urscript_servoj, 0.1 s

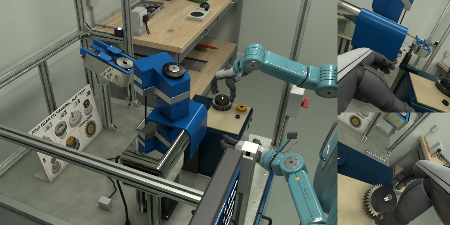R joints 40 15 -34 88 6 -87 42, 565 -174 290, -1 -3 -100, 98 -21 0, 67, tips 15 6 125, 22 88 125, 4 87 125. L joints -4 18 -49 113 -57 -44 138, 395 14 277, 59 -71 -37, -79 -60 -11, 87, tips 15 4 125, 21 -98 125, 4 -98 125. Torso joints 466. Base. Camera 46 883 1030, 48 -66 -58, -81 -59 0
servoj([0.7022, 0.2573, -0.5968, 1.5381, 0.1094, -1.5124, 0.7390]) # right
rq_move(78) # right
set_thumb([0.015, 0.006, 0.125]) # right
set_index([0.022, 0.088, 0.125]) # right
set_middle([0.004, 0.087, 0.125]) # right
servoj([-0.0708, 0.3195, -0.8621, 1.9762, -0.9985, -0.7614, 2.4160]) # left
rq_move(24) # left
set_thumb([0.015, 0.004, 0.125]) # left
set_index([0.021, -0.098, 0.125]) # left
set_middle([0.004, -0.098, 0.125]) # left
set_torso([0.466])
set_base([0.000, 0.000, 0.0000])

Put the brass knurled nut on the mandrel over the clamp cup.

servoj([0.6362, 0.2804, -0.5684, 1.7077, 0.0509, -1.6670, 0.8421]) # right
rq_move(77) # right
set_thumb([0.015, 0.005, 0.124]) # right
set_middle([0.004, 0.088, 0.125]) # right
servoj([-0.0714, 0.3190, -0.8626, 1.9768, -0.9994, -0.7621, 2.4156]) # left
rq_move(25) # left
set_index([0.021, -0.098, 0.126]) # left
set_base([0.000, 0.000, 0.0002])
